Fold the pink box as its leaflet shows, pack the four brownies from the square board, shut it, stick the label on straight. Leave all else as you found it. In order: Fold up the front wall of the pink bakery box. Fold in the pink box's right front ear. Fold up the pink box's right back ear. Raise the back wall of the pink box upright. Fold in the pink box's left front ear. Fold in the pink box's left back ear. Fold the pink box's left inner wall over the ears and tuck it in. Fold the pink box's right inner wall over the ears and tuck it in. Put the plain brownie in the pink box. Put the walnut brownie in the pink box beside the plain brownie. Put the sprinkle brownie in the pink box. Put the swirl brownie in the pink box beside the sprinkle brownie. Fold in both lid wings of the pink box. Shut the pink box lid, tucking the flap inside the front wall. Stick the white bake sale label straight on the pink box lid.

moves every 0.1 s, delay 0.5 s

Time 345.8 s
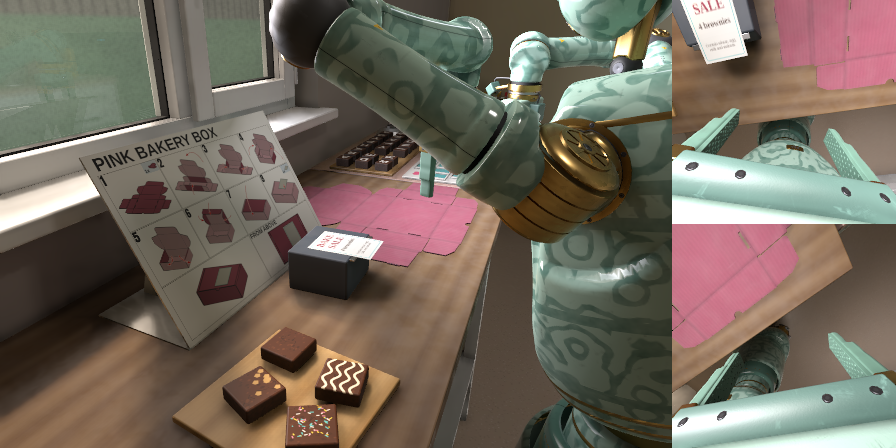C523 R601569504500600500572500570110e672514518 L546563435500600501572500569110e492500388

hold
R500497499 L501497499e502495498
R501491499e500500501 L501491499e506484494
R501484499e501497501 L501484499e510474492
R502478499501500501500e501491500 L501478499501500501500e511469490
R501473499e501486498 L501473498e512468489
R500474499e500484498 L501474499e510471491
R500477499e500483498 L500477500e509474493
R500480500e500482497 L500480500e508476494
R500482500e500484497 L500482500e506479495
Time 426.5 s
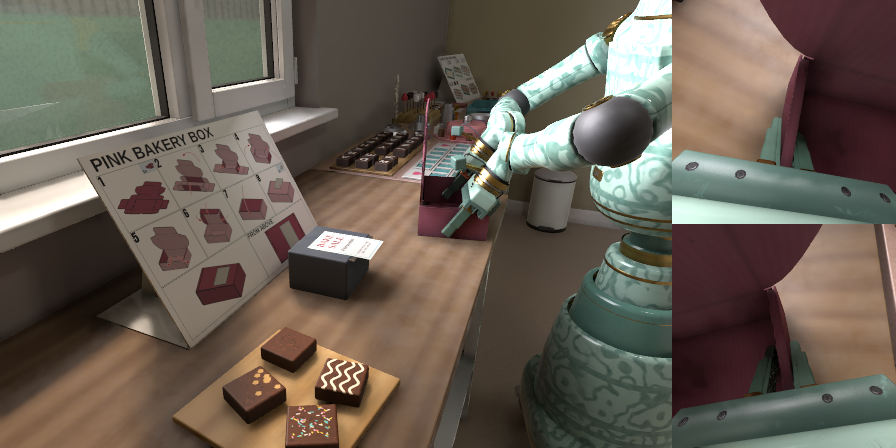C523 R569600530442581510520502598017e629554591 L557603477446583511521500598009e591533403

hold
hold
R499507498500500499505e498499499
R498511498
R498515498
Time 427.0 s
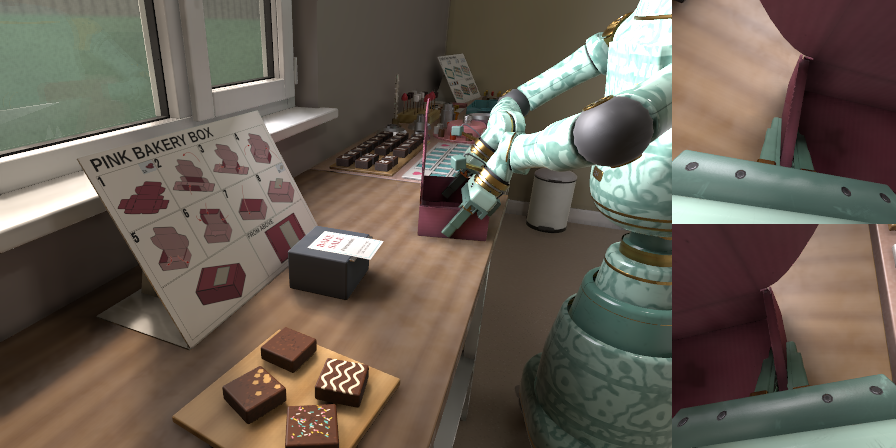C523 R569600531443581512520500598009e629554590 L557603476446583511520500598009e591533403

R498517498
R498518499
R498518499499501499507
R497516499500500502500
R496512499501499506510
hold
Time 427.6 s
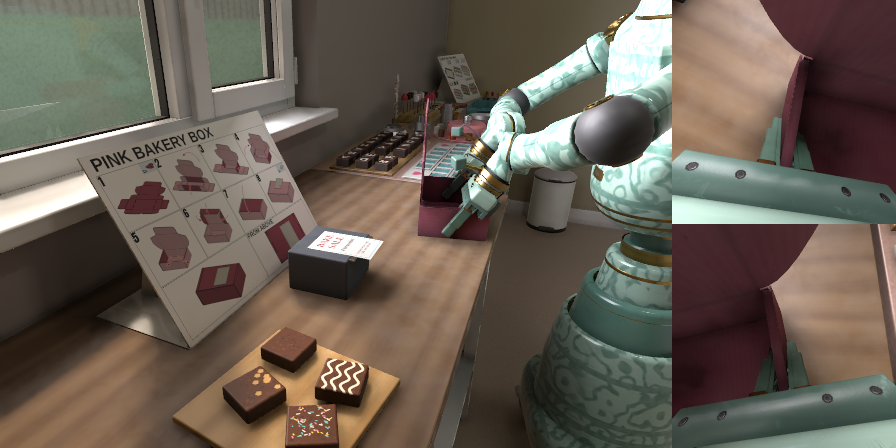C523 R569601531443581512520500598010e628553590 L557603476445583511520500598009e591533403

hold
R497512500
hold
R497512500502501504490
hold
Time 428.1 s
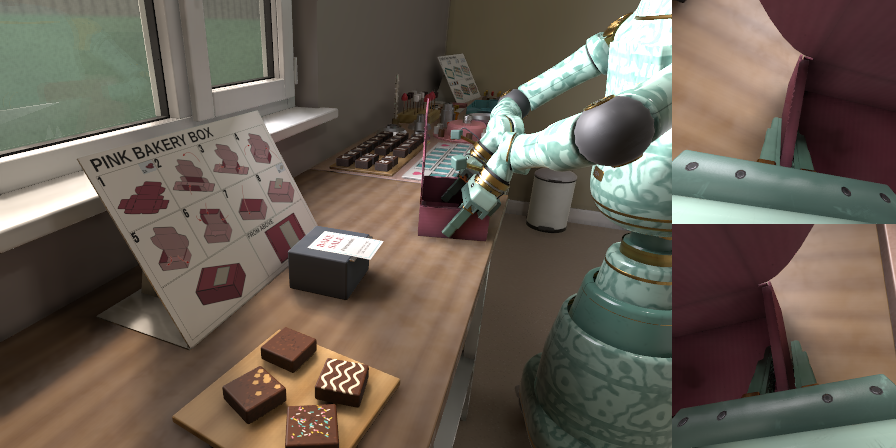C523 R569603530442581511519500598020e629554590 L557603476445583511520500598009e591533403

hold
hold
hold
hold
hold
R497512499500501503507
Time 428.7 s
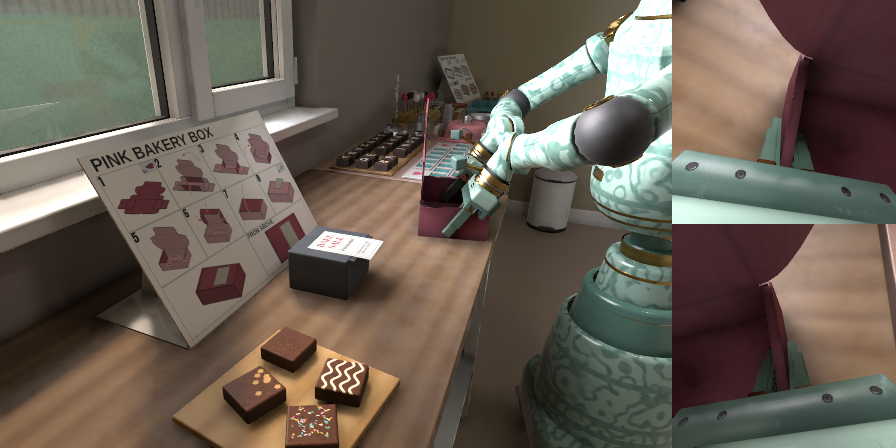C523 R569603530442580510518501598011e629554590 L558603476446583511520500598009e591533403

R498511499500501501500
R499509499499500499512 L498502502501501503515
R499502499500501500500 L498499502
R499494500 L499495501
R504485499e498496501 L505486499501500502500
R512476498 L513476498
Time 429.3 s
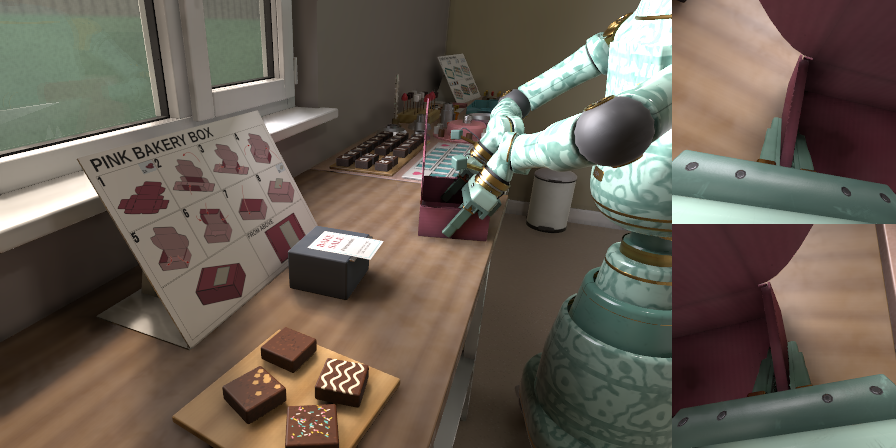C523 R569603530442581511519500598018e629554590 L558603476445583511520500598009e591534403

R520467497 L520467496
R523463496499500499500 L523464495501500499500
R520470496495499496500 L519471496504500494500
R515480497490499493500 L515481497507500489500
R512486498487500491500 L513486498508500487500
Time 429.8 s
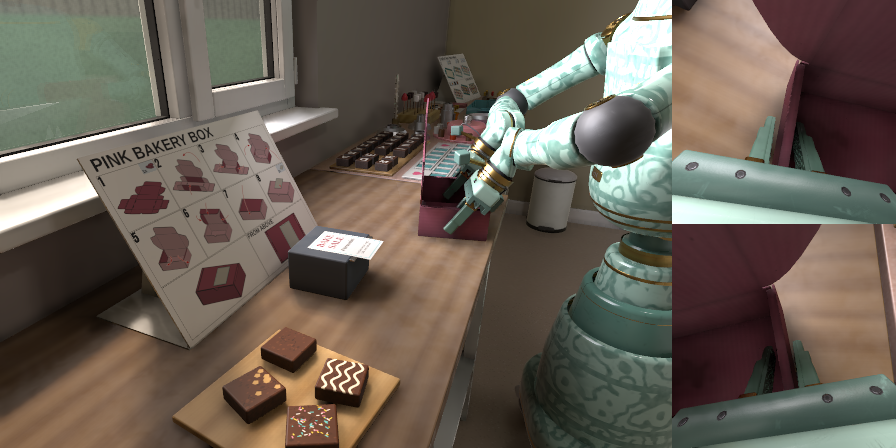C523 R569600530444582511519500598024e628553591 L558601476444582512520500598024e592533401

R511489499487500491500 L511489498508500488500e508485483
R507493500492499494500 L507493498506500492500
hold
L500500500
hold
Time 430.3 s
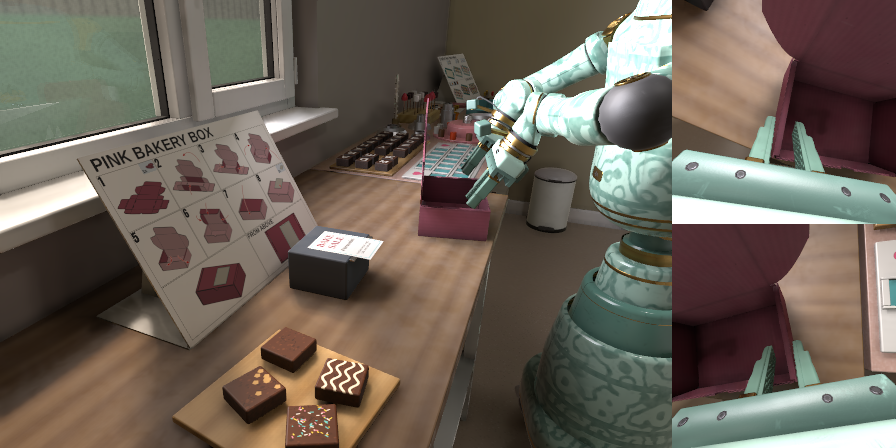C523 R580584528448585504519507598024e629550594 L568585474451585517520492598024e594525394

hold
B500504497
B501513493
B501523487
B501532482
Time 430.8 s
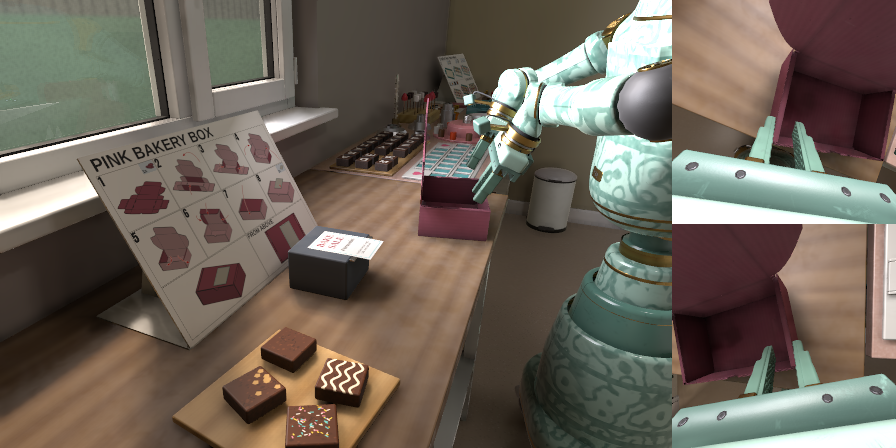C523 R583581528455589493519517597024e630549598 L571582473461589524519482597024e597521389

R500500498 B502540477
B503546474
B503551471
B503554469
B504555469
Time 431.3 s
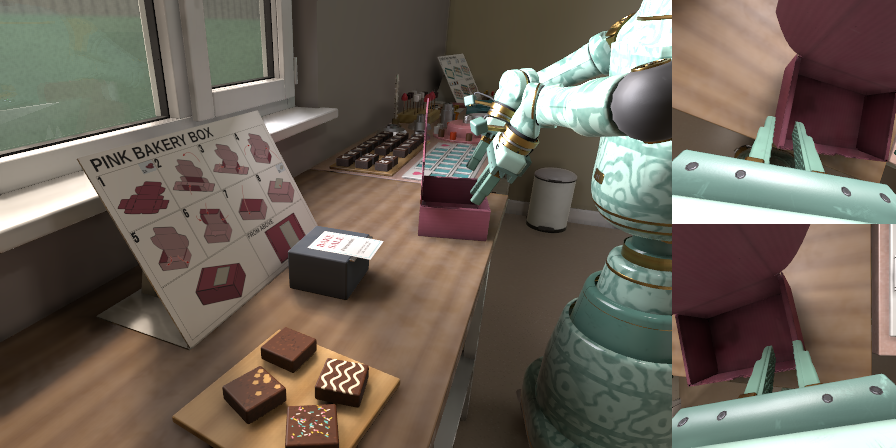C523 R582581524455589494521518596024e631549594 L569582470462589525521482596024e593521386

B504555469
B503553470
B503549472
B503544475
B502537479
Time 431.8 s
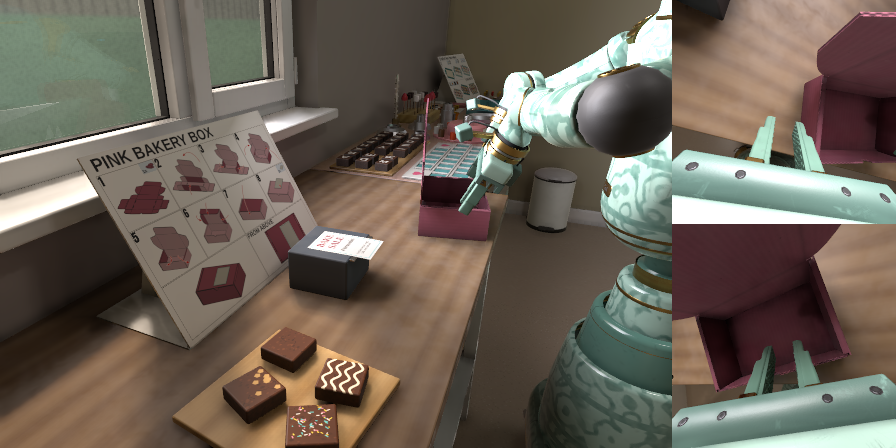C523 R579581510455589498530517594024e634549575 L561582458464589529530482594024e575521371

B501529483
B501520488
B501511494
hold
hold
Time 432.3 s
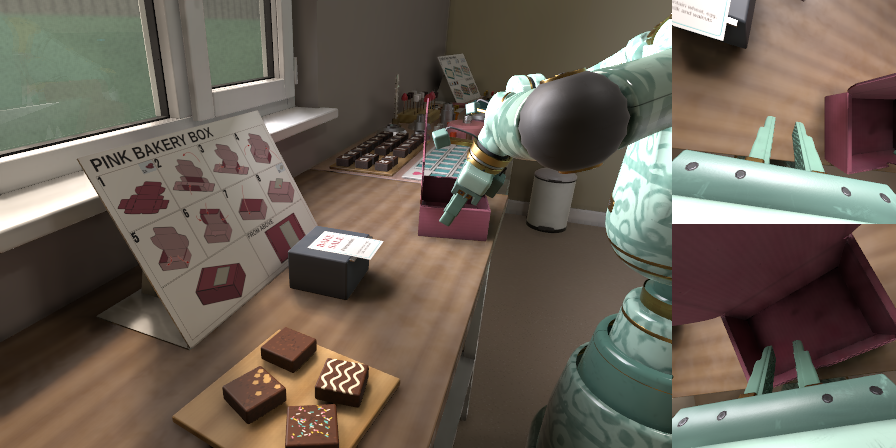C523 R572581494455589504541517589024e635549553 L548582444468589533541482589024e554521358

hold
hold
hold
hold
hold
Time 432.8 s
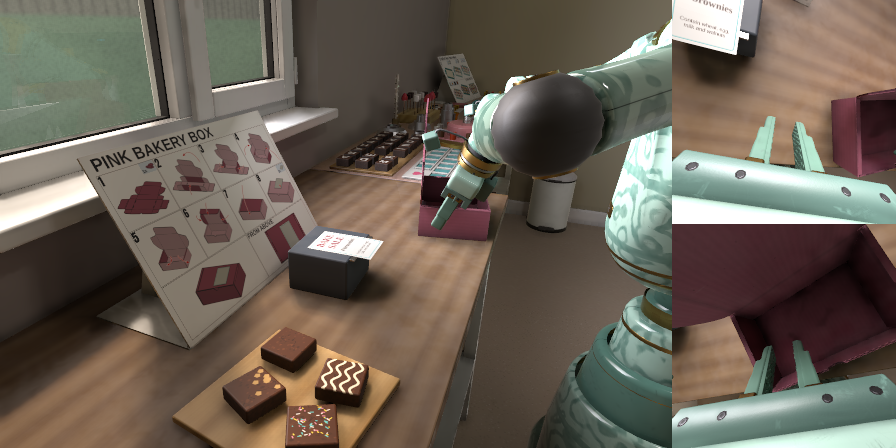C523 R570581490455589505544517588024e635549546 L545582441469589534544482588024e547521353

R503498510500494500500 L493500492499500500503
R506496522500487500500 L484501482498501500510
R510494536500480501500 L474502472497502499500
R513493547500473501500 L465503464496502499507
R514492553501470501500 L459503458495502499500
R515491554501469501500 L457503456495502499508
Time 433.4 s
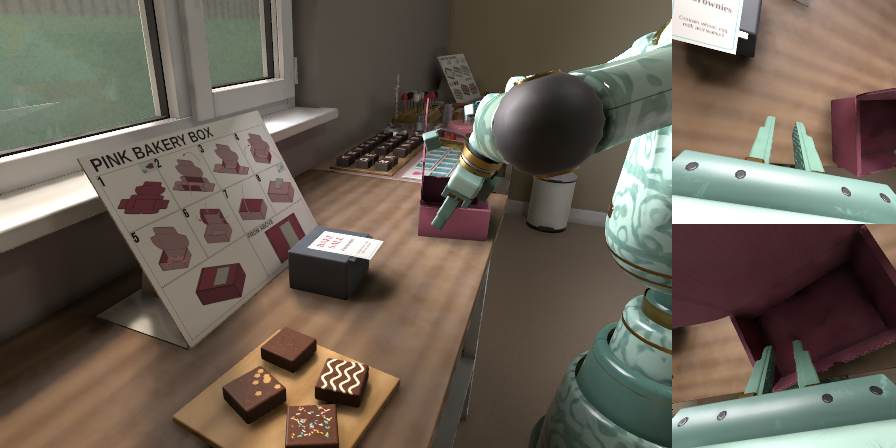C523 R571581491455589505544517588024e635549546 L545582442469589534544482588024e547521353

R515490554501468501500 L457503455495502499500
R514491554501468501500 L457503454495502499507
R514492553501469501500 L457503455495502499500
R513492550501470501500 L457504455494502499508
R511493539500476501500 L457504455494502499500
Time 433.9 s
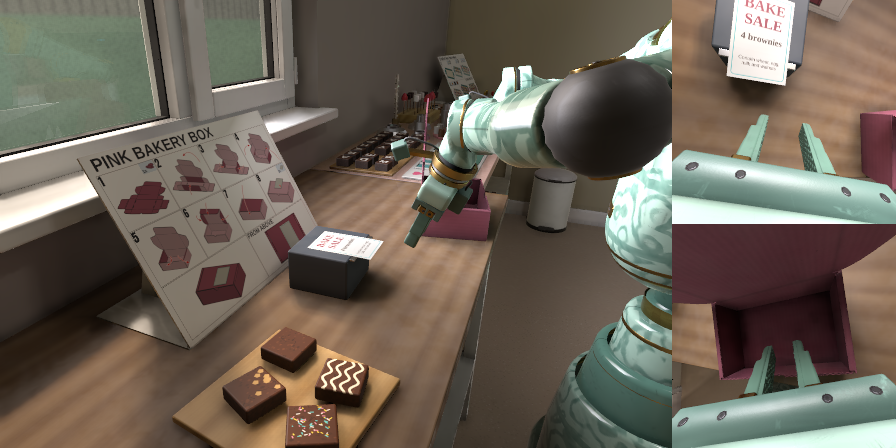C523 R576578511456589487506517598024e658541561 L529583425471591529546487588041e554517340

R508495527500483501500 L457504455494502499506e497497503
R504498513501491500500 L459505457495502500500
L462507461495502500500
L472511470
L483513482
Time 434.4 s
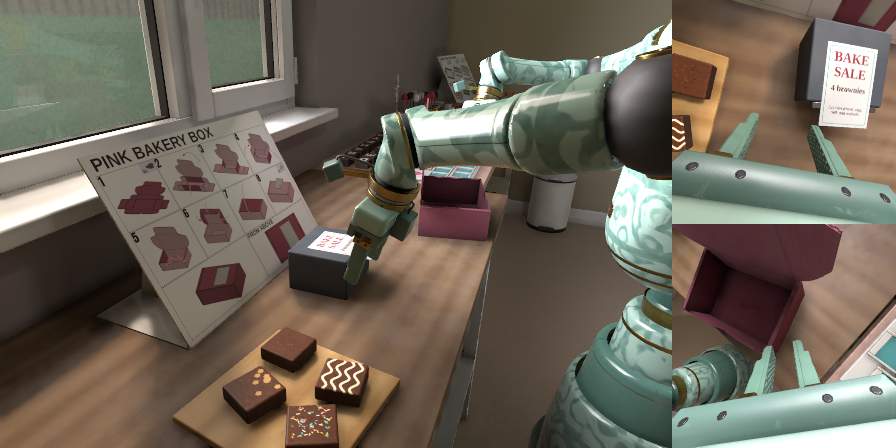C523 R584573540468588466451515586024e673530566 L505585401475595521549494587064e559515332

R501500500 L492509491
hold
hold
hold
hold
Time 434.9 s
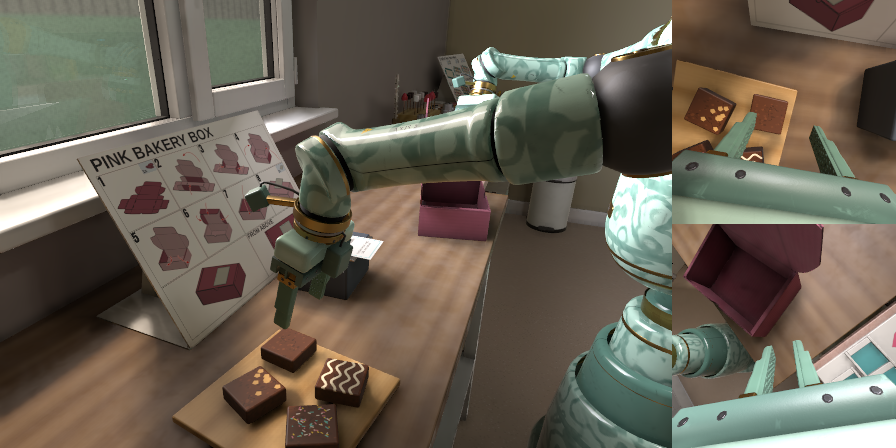C523 R586572547473588462438514577024e673529567 L485589379478596514552500586070e556516336

hold
hold
hold
hold
L499503497500500500497
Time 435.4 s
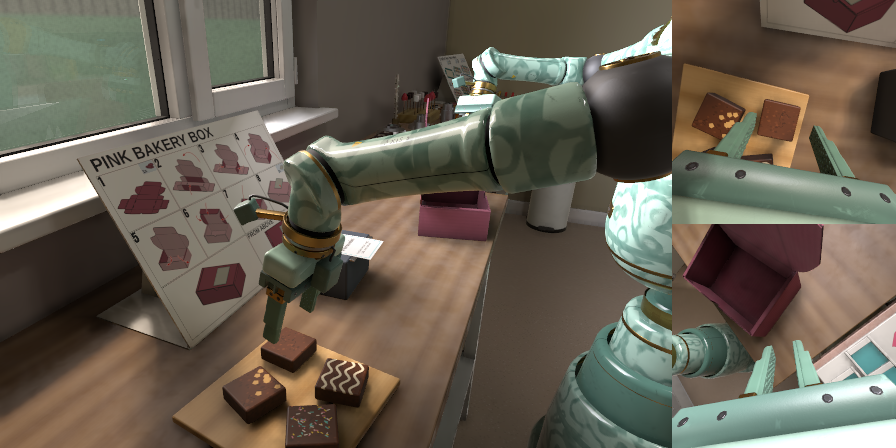C523 R586572547473589462438514577024e673529567 L483592377477596514552500585070e556517337

L497507495500500500496
L498510497
L499512499500500500497
L500515500
L500517500500500500497
L501514500
L501510500500500500497
L501505500
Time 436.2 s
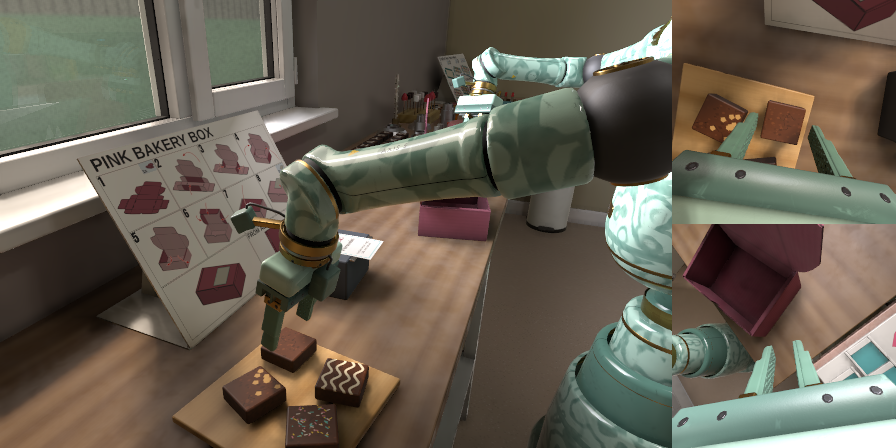C523 R586572547473589462438514577024e673529567 L482594376477596513552500586066e555518337

L500502500500500500497
hold
hold
hold
L501499499500500501497
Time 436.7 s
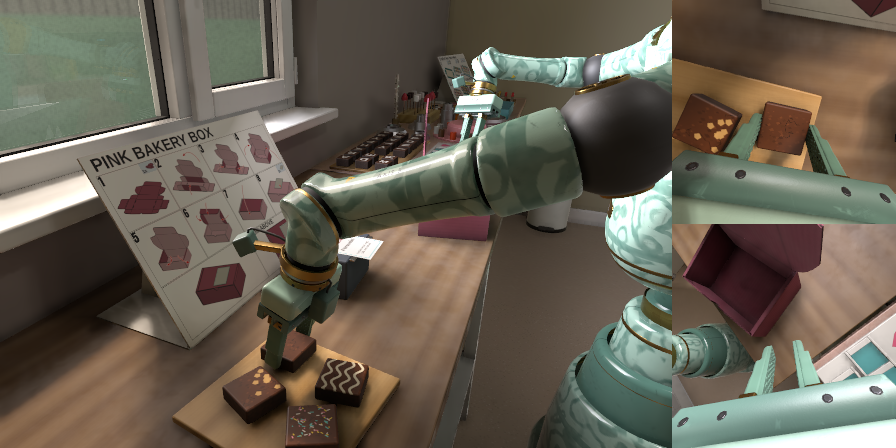C523 R586572547473589462438514577024e673529567 L482602376478597514552500585057e554521340

L501499499500500501496
L500500500500500500500
hold
hold
hold
L501497500500500500497
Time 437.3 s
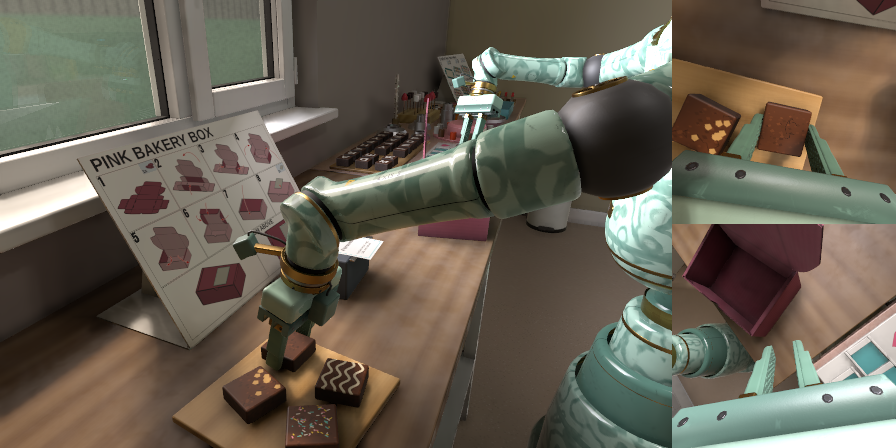C523 R586572547473589462438514577024e673529567 L482603376477596513552500585053e554522340

L501488500500500500496
L501475501
L505461508
L512453518
L526463531500499500500e505483491
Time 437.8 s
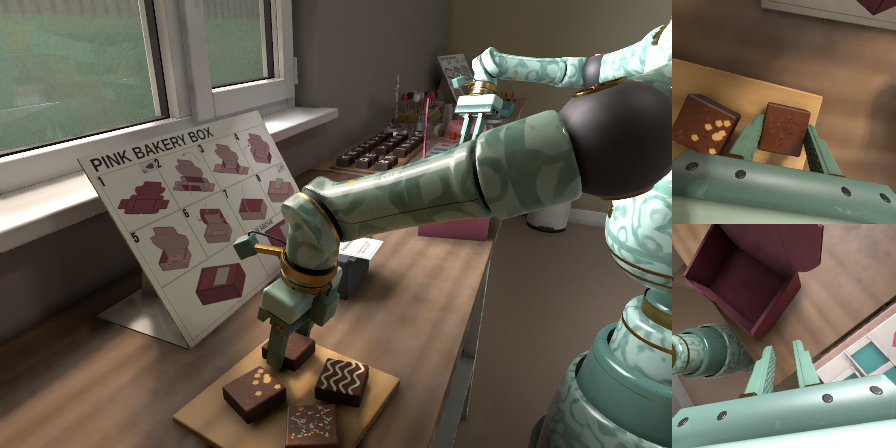C523 R586572547473589462438514577024e673529567 L482603376477596513552500585050e554522340

L539479541500498499500
L545491545500497499500
L547496547500496499500
L547498548500496499500
L548498548500497499500
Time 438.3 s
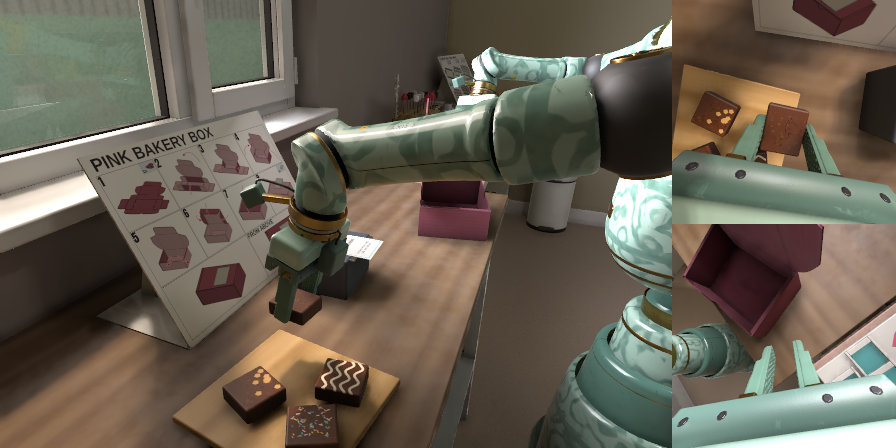C523 R586572547473589462438514577024e673529567 L484587379477596513552501585048e556516336

L548498548500497500500
L547498547501497500500e482499527
L546499548501496499500
L546499548500496499500
L545499549500496499500
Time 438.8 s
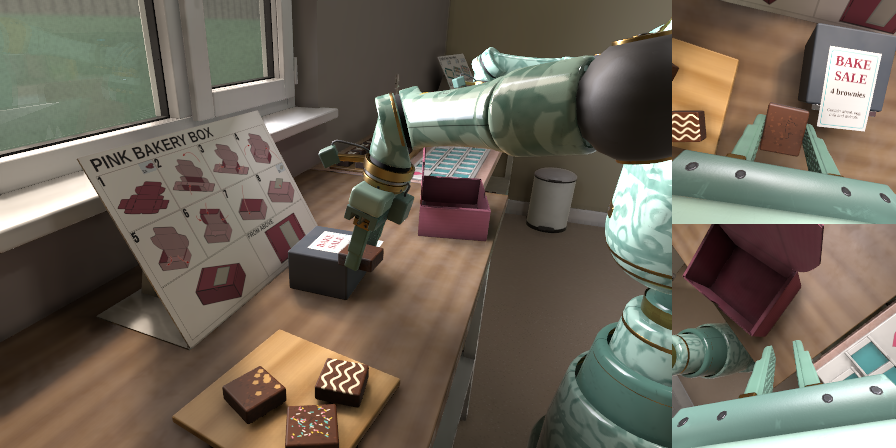C523 R586572547473589462438514577024e673529567 L507581403476596512546501589048e556513336

L542499550500495500500
L540499552500495500500
L538499553500495499500
L534500556501495499500
L530500558501495500500
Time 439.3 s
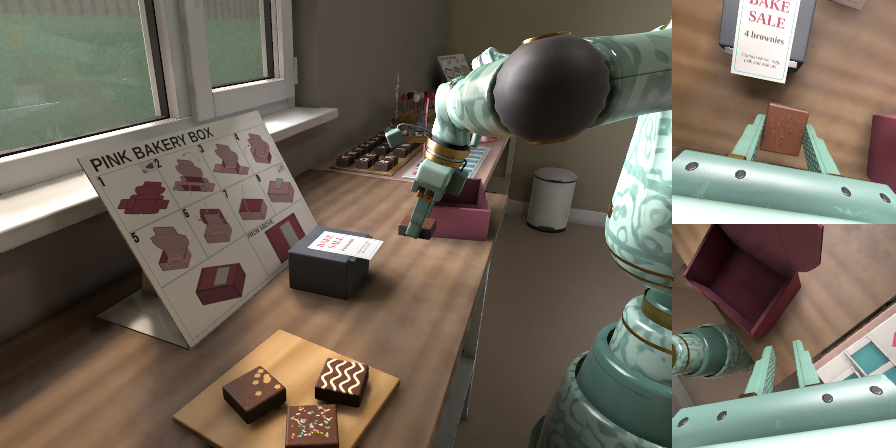C523 R586572547473589462438514577024e673529567 L535581432475596510540501592048e546514353

L525500560501495500500
L519500562501495500500
L512499564501496500500
L507499565501496500500
L501499564501496500500
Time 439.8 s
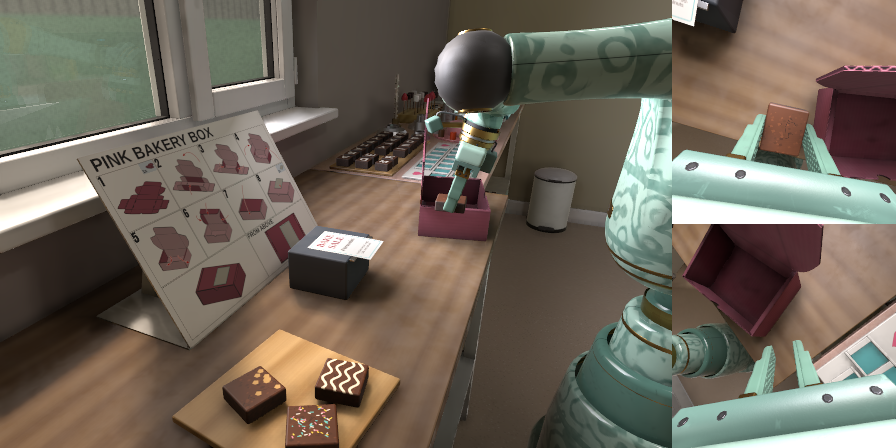C523 R586572547473589462438514577024e673529567 L555581462475596508531500595048e540513389

L498499560501496500500
L496499546501497500500
L496499531501498500500
L497499516
L498500505
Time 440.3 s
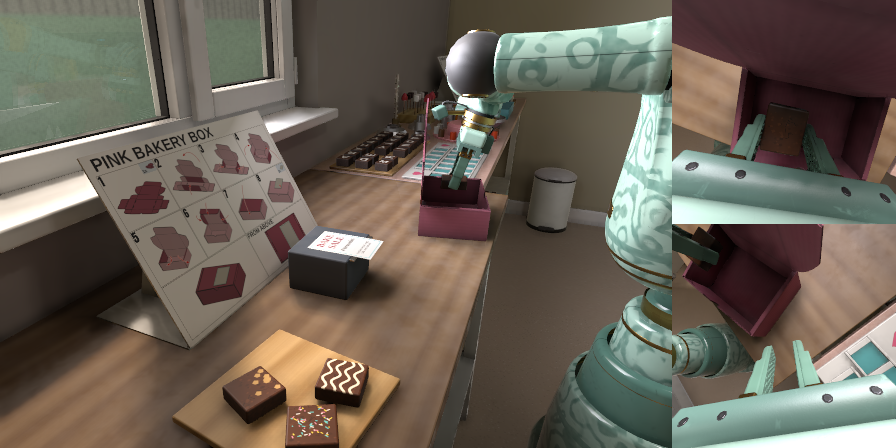C523 R586572547473589462438514577024e673529567 L563581496474596505522501598048e551514424

hold
L498500499501500500500
L499501499
L498509500
L496520501
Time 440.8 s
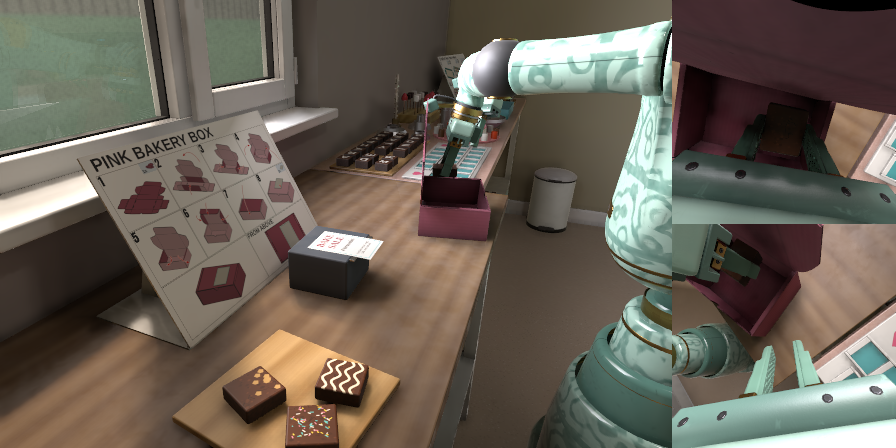C523 R586572548473589462438514577024e673529567 L563581515474597504518501598048e566517442

L497532501
L497540501
L498536501
L499527500
L499519500
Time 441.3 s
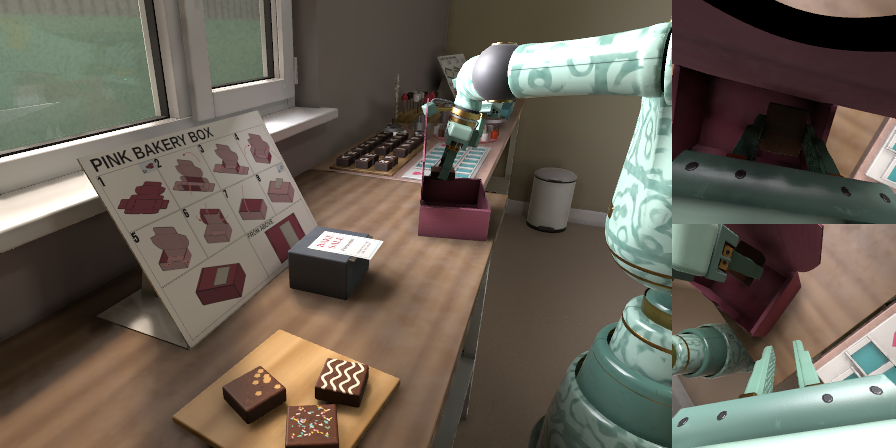C523 R586572547473589462438514577024e673529567 L562583515474597504518500598048e566518442

L499513500
L499507499
L500502499500501500523
hold
hold
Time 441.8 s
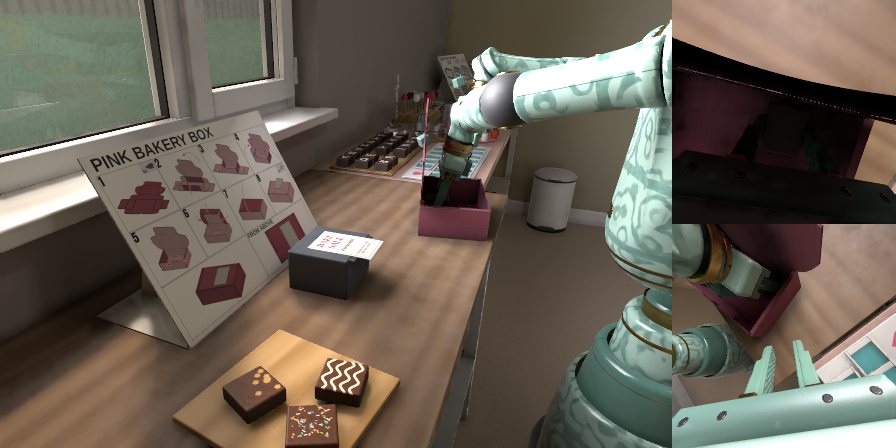C523 R586572548473589462438514577024e673529567 L560602515474597504518501598048e571529443

L500499500
L500497500
L500488500
L500476500
L500462499
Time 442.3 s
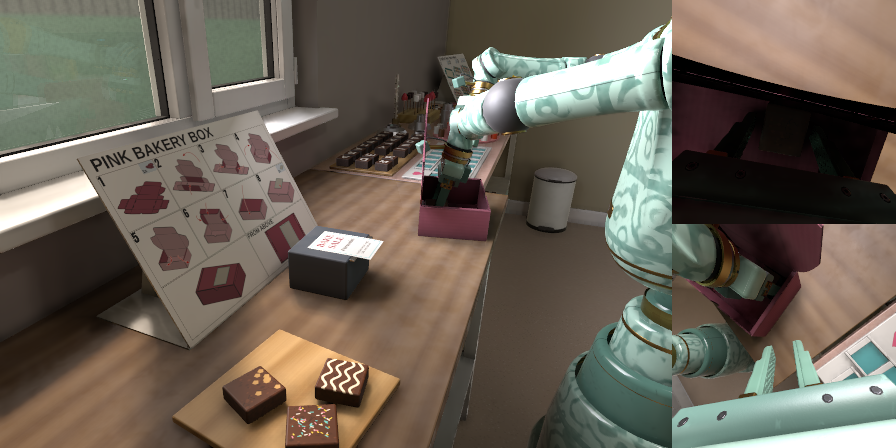C523 R586572548473589462438514577024e673529567 L560605515474597504519500598071e572531443

L501455495
L500461479500501500500
L499472459500503500500e462476465
L497483443500505500500
L496490436499506500500
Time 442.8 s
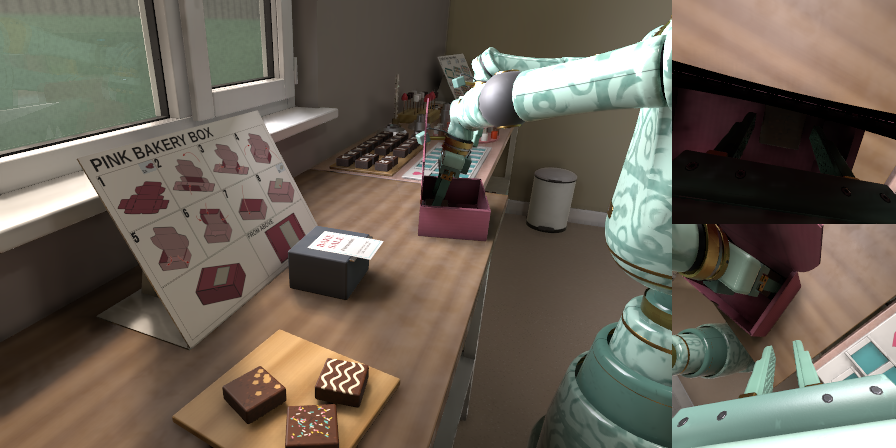C523 R586572548473589462438514577024e673529567 L560597515474597505519500598071e570529443

L493494434499506499500
L488495435499506499500
L484497436499506499500
L480498437499506500500
L476499438499506500500
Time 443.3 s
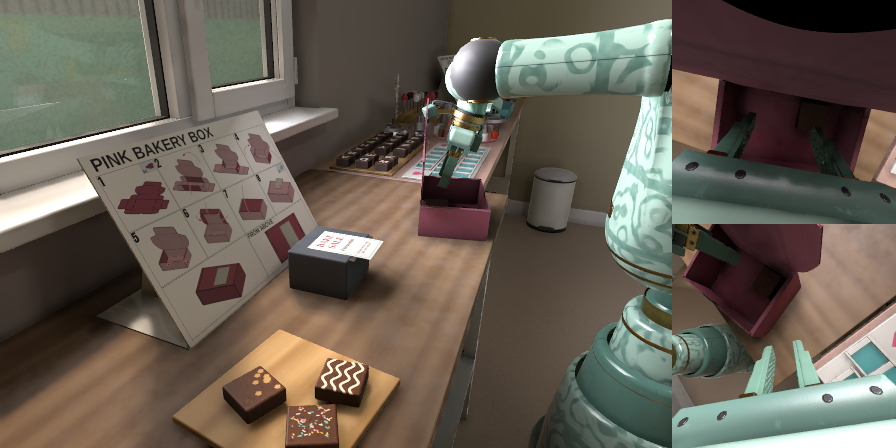C523 R586572548473588462438514577024e673529567 L559582500474596507523499597071e553516428

L472499440499507500500
L469500441499507500500
L467501443499506500500
L465502445499506500500
L462502447499507500500
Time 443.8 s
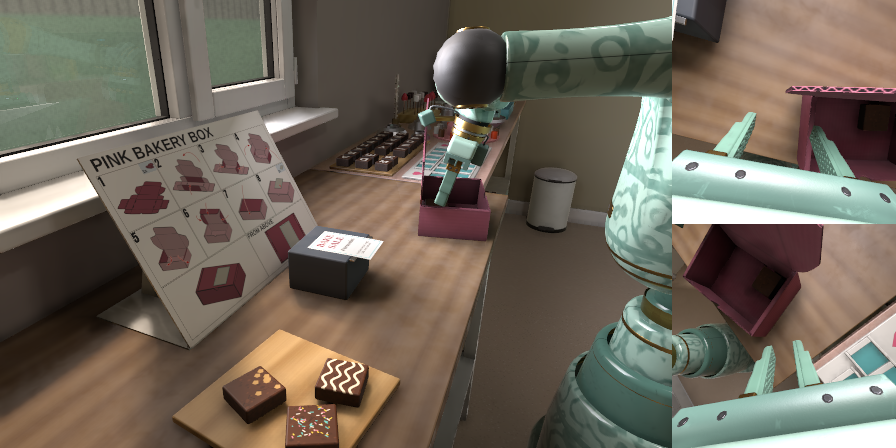C523 R586572547473588462438514577024e673529567 L550579463475596511536499593071e540513394

L461503448499506500500
L460504449500506500500
L459504449500507500500
L459504450499507500500
L458505451499507501500
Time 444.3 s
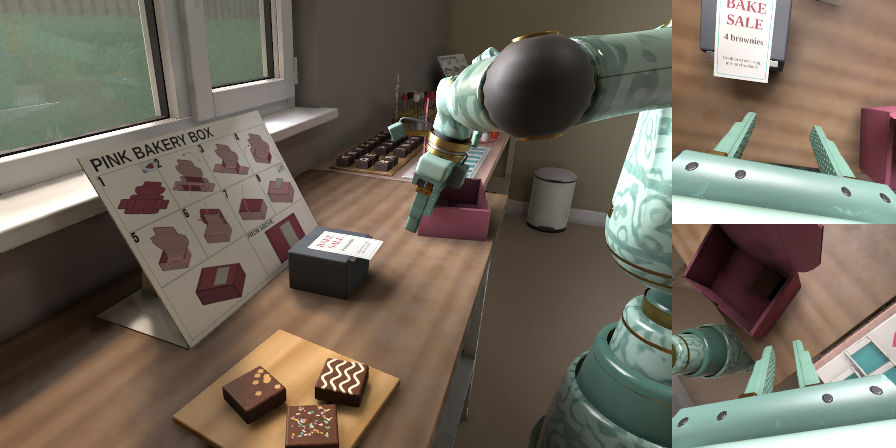C523 R586572547473588462438514577024e673529567 L532579432476596513547500588071e544514357

L458505451500507501500
L459505450500507501500
L459506450500507501500
L460507450500508501500
L462507449499508501500
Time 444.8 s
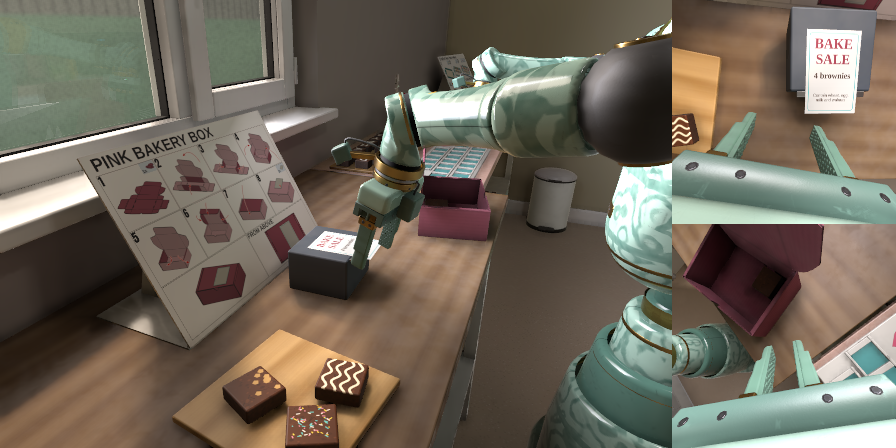C523 R586572547473589462438514577024e673529567 L509582404479597515558500582071e556514336

L465508450499507501500
L470510453500507500500
L478513464
L487514477499502501500e491506513
L494509490
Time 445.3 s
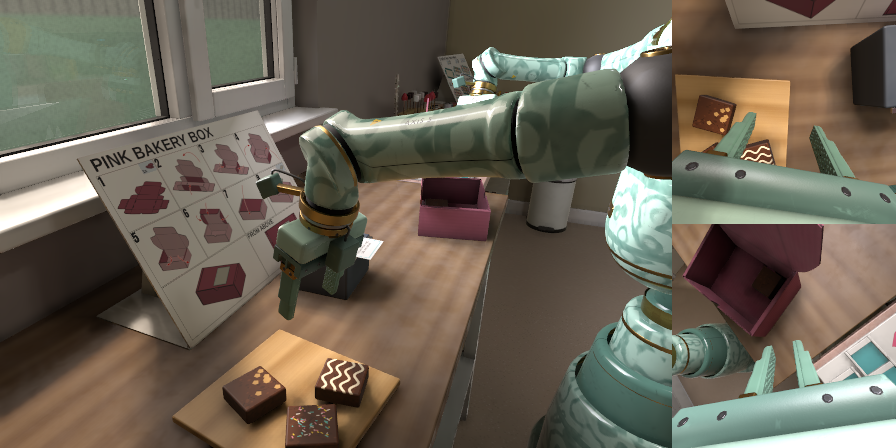C523 R586572547473589462438514577024e673529567 L487585376481596518569500573071e559515332

hold
L501501501
hold
hold
hold
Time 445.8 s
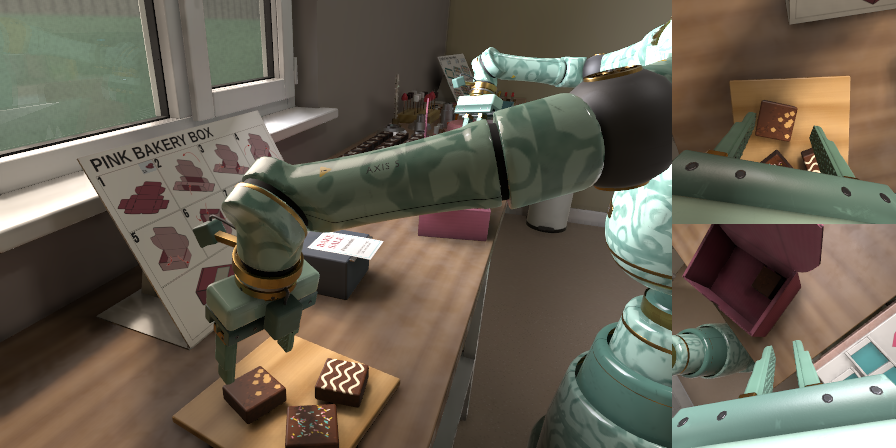C523 R586572547473589462438514577024e673529567 L475591356482596520574500567071e554519339

L499503498500499500500
L499506496
L499510497
L500512499500499500497
L500515500
L500516500500500500497
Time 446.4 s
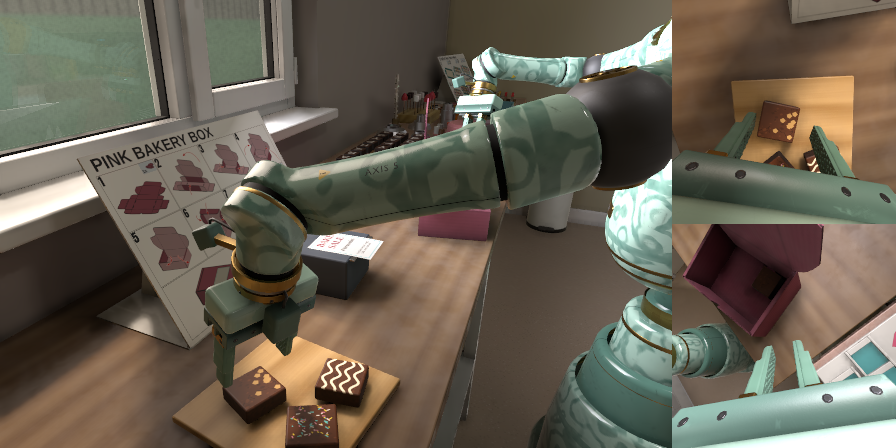C523 R586572547473589462438514577024e673529567 L474592356482596519574501567071e554520340

L500514500
L500511500500500500497
hold
L501501500500500500497
hold
